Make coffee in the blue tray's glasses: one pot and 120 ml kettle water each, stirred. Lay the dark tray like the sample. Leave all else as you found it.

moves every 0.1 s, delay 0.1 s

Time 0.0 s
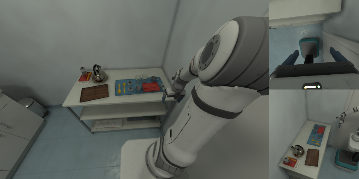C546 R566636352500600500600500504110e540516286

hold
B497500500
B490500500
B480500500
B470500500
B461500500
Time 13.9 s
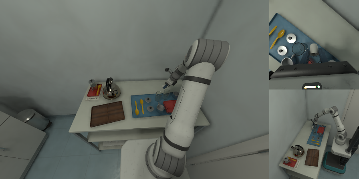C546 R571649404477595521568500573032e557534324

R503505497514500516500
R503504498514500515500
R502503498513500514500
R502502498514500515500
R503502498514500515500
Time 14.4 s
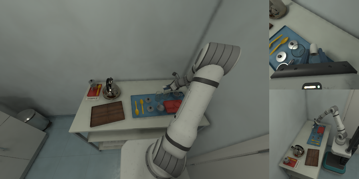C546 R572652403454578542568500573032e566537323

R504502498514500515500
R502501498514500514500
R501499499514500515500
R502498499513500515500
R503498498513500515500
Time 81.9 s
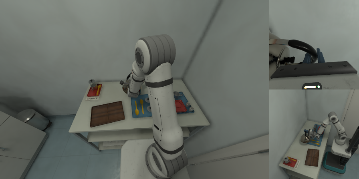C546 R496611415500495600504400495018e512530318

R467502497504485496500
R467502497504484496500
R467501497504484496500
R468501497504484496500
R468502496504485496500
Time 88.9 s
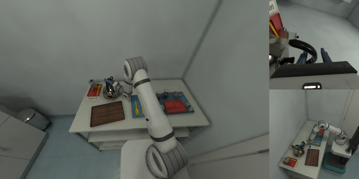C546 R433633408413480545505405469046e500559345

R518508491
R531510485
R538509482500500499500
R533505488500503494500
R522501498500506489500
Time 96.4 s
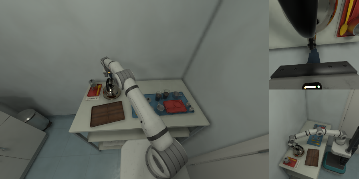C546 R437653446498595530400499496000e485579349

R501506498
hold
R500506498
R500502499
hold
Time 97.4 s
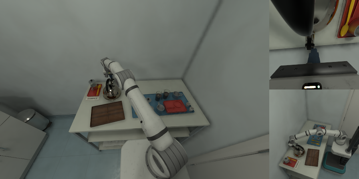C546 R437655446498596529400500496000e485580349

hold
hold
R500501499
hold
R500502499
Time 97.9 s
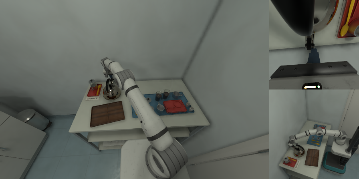C546 R437655446498596529400500496000e485580349

R500503499
hold
hold
hold
hold
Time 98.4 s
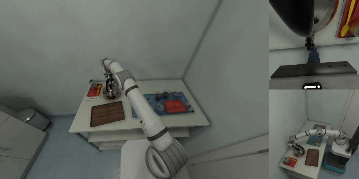C546 R437655446498596530400500496000e485580350

hold
hold
hold
hold
hold
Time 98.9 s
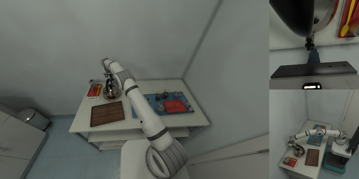C546 R437655446498596530400500496000e485580350

hold
hold
R500493498
R501482497
R501470495
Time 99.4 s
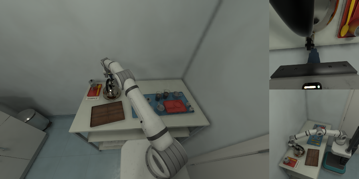C546 R438655445499596529400500496000e485579349

R501465493
R500471493
R500482494
R500492497
hold
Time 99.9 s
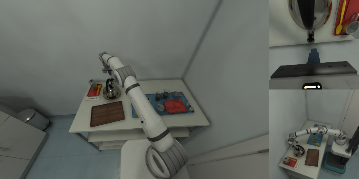C546 R438641443498596529400500496000e486572346

hold
hold
hold
hold
hold
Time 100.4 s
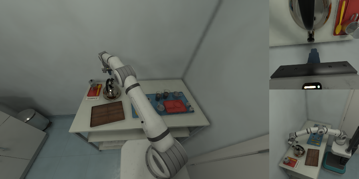C546 R438640442498596529400500496000e487571346

hold
hold
hold
hold
R500500499
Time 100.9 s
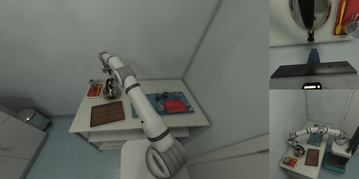C546 R438641442498596529400500496000e487571346

R500503495500498500500
R499507490500497500500
R498510486500495500500
R498511485500495500500
R499511489500496500500
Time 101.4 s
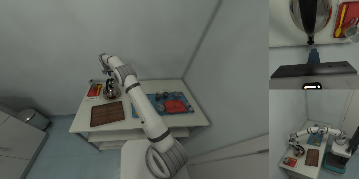C546 R437643439497596529400500492000e487567344

R499509495500497500500
R499508501
R499507504
R500505505
R500504505
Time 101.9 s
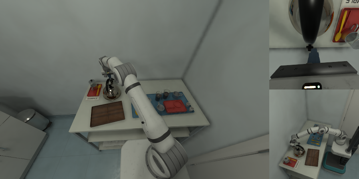C546 R437648437496596529401500487000e487567343

hold
hold
hold
hold
hold
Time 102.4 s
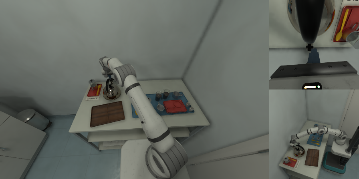C546 R436649438496596529401500487000e486569344

R500501501
R500502501
hold
hold
hold
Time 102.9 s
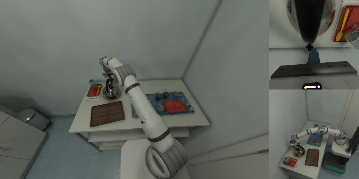C546 R436650439496596529401500487000e486569345

hold
hold
R500501500
R500502500
hold
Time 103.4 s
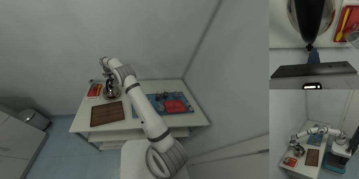C546 R436650439496596529401500487000e486569345

R500500500
hold
hold
hold
R500501500
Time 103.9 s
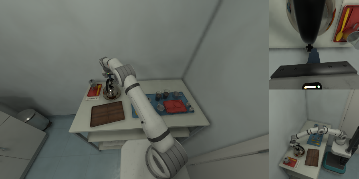C546 R436650439496596529401500487000e486569345

R500502501
hold
hold
hold
hold
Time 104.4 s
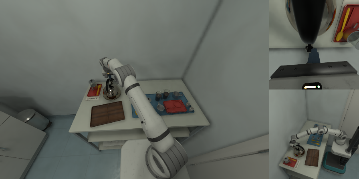C546 R436651439496596529401500487000e486570345

hold
R500501500
R500502500
hold
hold
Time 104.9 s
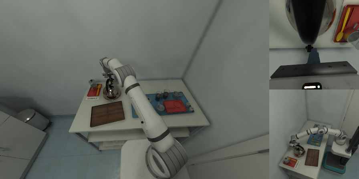C546 R436651439496596529401500487000e486570345

hold
hold
hold
R500492497
R501485495
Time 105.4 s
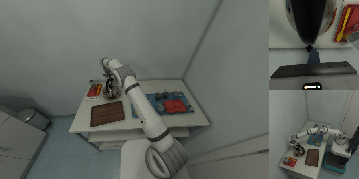C546 R436652439496596529401500487000e486570345

R503482493500504500500
R506486493500508500500
R509492494500511500500
R510497495500512500500
R508502498500509500500
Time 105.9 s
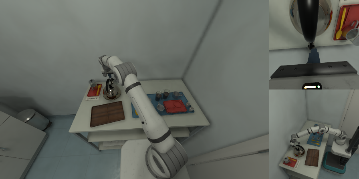C546 R438645436498596529400500495000e487564342

R504504501500505500500
R502506504500502500500
R501506506500501500500
R500506506
R500505505
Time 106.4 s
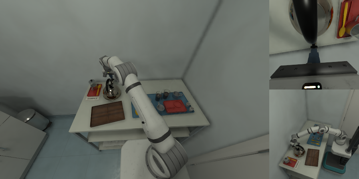C546 R441647437501596529400499506000e487565343

R500505504
hold
R500505502
hold
hold
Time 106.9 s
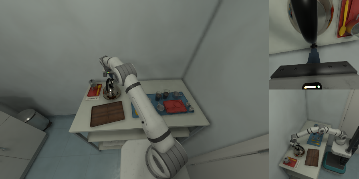C546 R441647438501596529400499506000e487567344

R500506502
R500507502
hold
hold
hold
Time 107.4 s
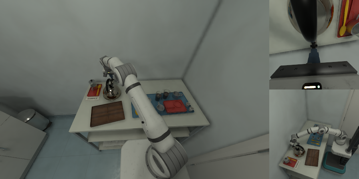C546 R441648439501596529400499506000e487567345

hold
hold
hold
hold
hold
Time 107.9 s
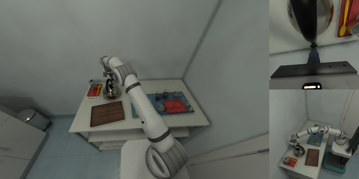C546 R441648439501596530400499506000e487567345

R500498501
R501488501499501500526
R504476498499505501500
R507470492498509501500
R510480487497514502500
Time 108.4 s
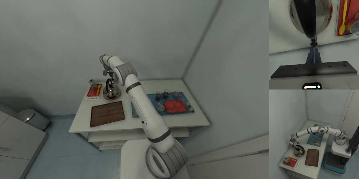C546 R442643438502596528400499509008e488566343

R513495486496517503500
R515505486495519503500
R515506486495519502500
R514508485495519502500
R514509485496519503500
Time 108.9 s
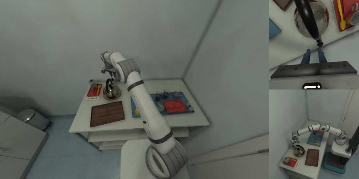C546 R447639432504598522406496535026e491559341

R514508485496519503500
R514507485495519502500
R514508485495518502500
R514508486496519502500
R514507485496519502500
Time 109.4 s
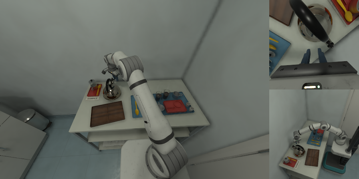C546 R455644424506599511426497567026e495555339

R514508485496519501500
R514508485496519500500
R514508485496519500500
R514507485495519500500
R514507486495519500500
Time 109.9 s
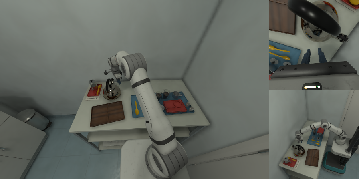C546 R462648416506600502453501588026e498552338

R514508486496519499500
R514508485496519499500
R514507485496519499500
R514507485496519498500
R514508485496519498500
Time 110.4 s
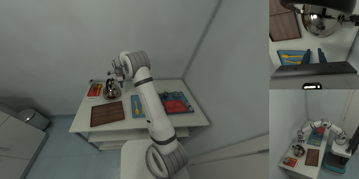C546 R469652409506600493483508598026e501550338

R514508486496519497500
R514507486495519497500
R514507485495519497500
R514507485496518497500
R514507485496518496500
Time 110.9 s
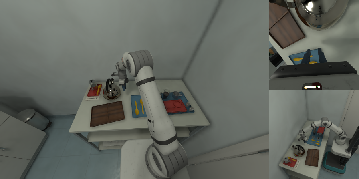C546 R477656401507598483521516597026e504548338

R514507485496519495500
R514508485496519495500
R514507486496518495500
R514507486496518495500
R514508486496518494500
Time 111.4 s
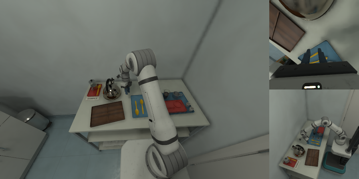C546 R484660393507596474553519583026e507547338

R514508485496518494500
R514507485496518494500
R514507485496518493500
R514507486496518493500
R514507485496518493500
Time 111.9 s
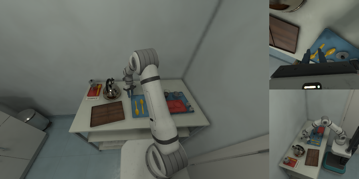C546 R491664386507593465578517560026e509547339

R514506485496518493500
R514506485496517492500
R513507486496517492500
R513508486496517493500
R512506487496516494500
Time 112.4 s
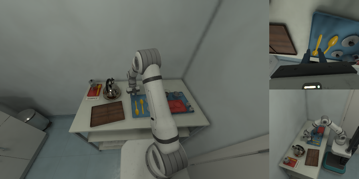C546 R498668378507589456595508531026e512548341

R511505489497514494500
R507503492498510495500
R504502496499506497500
R502501498
hold
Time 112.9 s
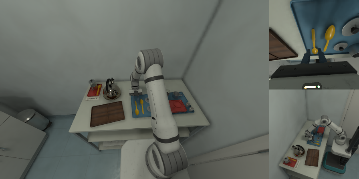C546 R503670373505587450600500510026e515549342

hold
hold
hold
R500506499
R500514498
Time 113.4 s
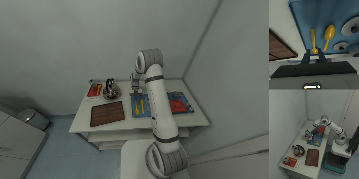C546 R503670373505587450600500509026e515549342

R500520497
R500522497
R500518497
R500512498
R500505499
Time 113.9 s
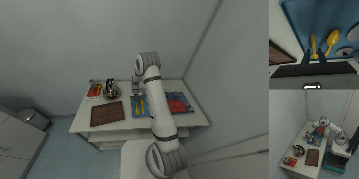C546 R503679372505587450600500509026e514553346

hold
R500500500
R500500500500501500481
hold
hold
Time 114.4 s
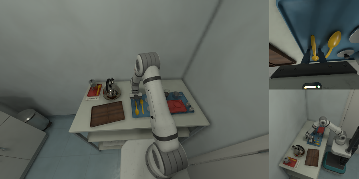C546 R503681372504587450600500509026e514554346

hold
hold
hold
hold
R500499500500500500496
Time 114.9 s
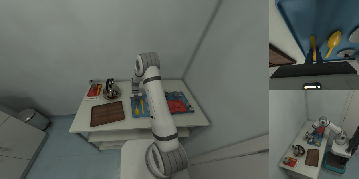C546 R503681372504587450600500508010e514554346

hold
hold
R500500500
hold
hold
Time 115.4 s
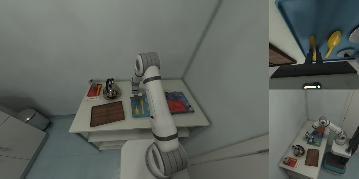C546 R503681372504587450600500508010e514554346

R500491500
R501482500501499501500
R506471502504498503500
R511467504508496506500
R515470507512495509500
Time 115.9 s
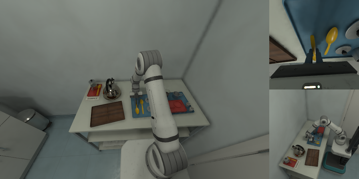C546 R504674372503588452600502510010e516549343

R516477508514494510500
R518483509515493510500
R518485509515493511500
R517486509515493511500
R517486509515494510500
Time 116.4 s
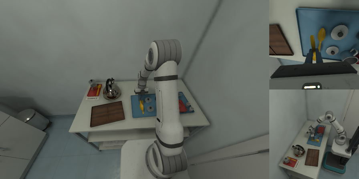C546 R512662376491596475596515523010e526535329

R517485509515494510500
R517484509516494510500
R517484509516493510500
R517484509516493509500
R517484509516494508500
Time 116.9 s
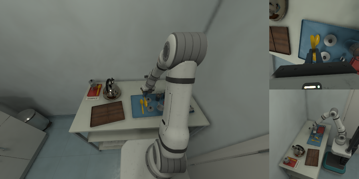C546 R520655381476597498590523537010e535528318

R517484509517494508500
R517484509517494508500
R517483509517494508500
R517483509518494507500
R517482509518494506500
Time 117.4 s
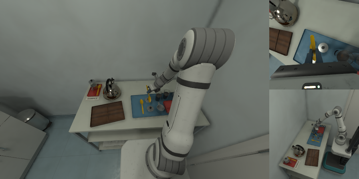C546 R530646386460588524581522555010e542524310

R518482509518495506500
R517482509518495506500
R518482509518495506500
R517482509518494506500
R516484508516495506500
